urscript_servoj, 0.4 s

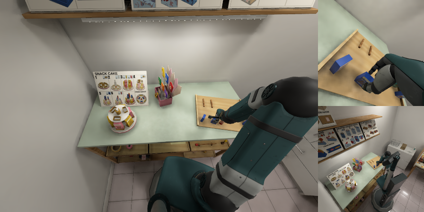R joints 11 30 129 -16 -7, 530 -83 64, -1 -8 -100, 100 -10 0, 18, tips 15 23 125, 15 70 126, 6 43 74. Torso joints 671. Base. Head 19 54. Camera 10 197 774, 56 19 -80, 33 -95 0
servoj([0.1980, 0.5211, 2.2538, -0.2849, -0.1245])
rq_move(207)
set_thumb([0.015, 0.023, 0.125])
set_index([0.015, 0.070, 0.126])
set_middle([0.006, 0.043, 0.074])
set_torso([0.671])
set_base([0.000, 0.000, 0.0000])
set_head([0.3313, 0.9338])

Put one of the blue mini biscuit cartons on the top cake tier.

servoj([0.1982, 0.5204, 2.2548, -0.2855, -0.1251])
rq_move(228)
set_thumb([0.015, 0.029, 0.124])
set_index([0.015, 0.065, 0.125])
set_base([0.000, 0.000, 0.0003])
